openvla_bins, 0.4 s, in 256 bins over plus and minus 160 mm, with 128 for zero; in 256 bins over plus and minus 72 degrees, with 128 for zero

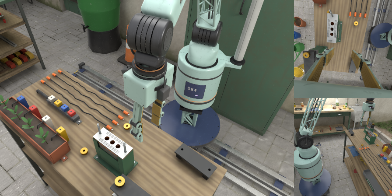R 2 95 769, -2 71 71, 65 -53 55, 79. Base. Camera 1695, 0 -71 -71

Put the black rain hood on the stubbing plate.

214 147 140 127 131 130 114 128 128 128
